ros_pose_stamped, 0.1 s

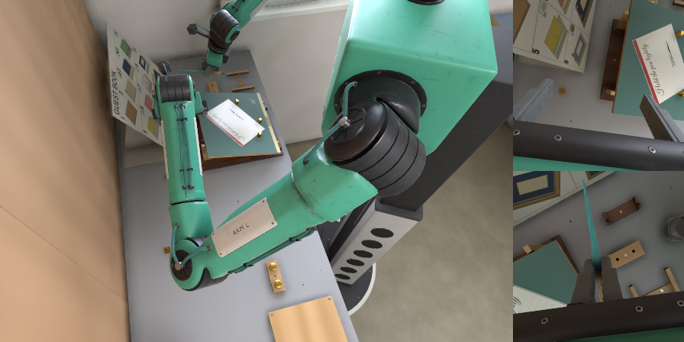R 553 -295 154, 35 1 -94, 21 -98 6, 9. L 516 2 257, 21 -37 -91, -87 -50 1, 110. Base. Camera 178 578 1019, 10 -52 -85, -97 -26 4
right_pose: {position: {x: 0.5529, y: -0.2951, z: 0.1539}, orientation: {x: 0.978, y: 0.108, z: 0.177, w: 0.013}}
right_gripper: {position: 0.0092}
left_pose: {position: {x: 0.5155, y: 0.0017, z: 0.2572}, orientation: {x: 0.846, y: -0.487, z: 0.187, w: 0.111}}
left_gripper: {position: 0.1100}
base: {forward: 0.0000, left: 0.0000, turn_left: 0.000}

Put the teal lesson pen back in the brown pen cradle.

right_pose: {position: {x: 0.5697, y: -0.2991, z: 0.1519}, orientation: {x: 0.988, y: -0.012, z: 0.151, w: 0.028}}
right_gripper: {position: 0.0000}
left_pose: {position: {x: 0.5155, y: 0.0016, z: 0.2572}, orientation: {x: 0.846, y: -0.487, z: 0.187, w: 0.111}}
base: {forward: 0.0001, left: 0.0001, turn_left: 0.000}
